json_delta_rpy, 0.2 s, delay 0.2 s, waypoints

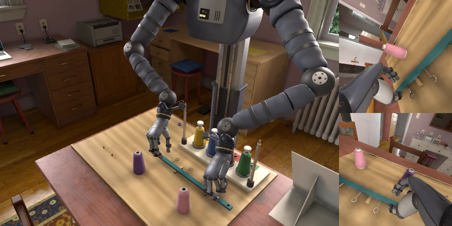R 448 31 64, 4 37 -93, 99 -10 0, 29, tips 15 25 124, 23 69 125, 6 70 125, -10 40 66, -22 39 60. L 479 310 56, 5 41 -91, -99 12 0, 29, tips 15 -25 124, 24 -69 125, 6 -69 126, -10 -40 66, -22 -39 60. Base. Camera 1048 582 746, -65 -56 -52, -65 76 -1

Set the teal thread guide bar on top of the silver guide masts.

{"right": {"position": {"x": -0.5, "y": 0.3, "z": -6.8}, "rotation": {"roll": 0.0, "pitch": -0.2, "yaw": 0.0}, "grip": 0.30, "thumb": {"thumb_x": 0.1, "thumb_y": -0.3, "thumb_z": 0.1}, "index": {"index_x": 0.0, "index_y": 0.1, "index_z": 0.0}, "middle": {"middle_x": 0.0, "middle_y": 0.1, "middle_z": -0.7}, "little": {"little_x": 0.8, "little_y": 0.3, "little_z": -0.3}}, "left": {"position": {"x": 0.1, "y": -0.3, "z": 0.2}, "rotation": {"roll": 0.0, "pitch": 0.1, "yaw": -0.4}, "thumb": {"thumb_x": 0.0, "thumb_y": 0.4, "thumb_z": 0.1}, "index": {"index_x": 0.0, "index_y": -0.2, "index_z": 0.0}, "middle": {"middle_x": 0.0, "middle_y": 0.1, "middle_z": 0.0}, "little": {"little_x": 0.8, "little_y": 0.0, "little_z": -0.6}}, "base": {"forward": 0.1, "left": 0.0, "turn_left": 0.0}}
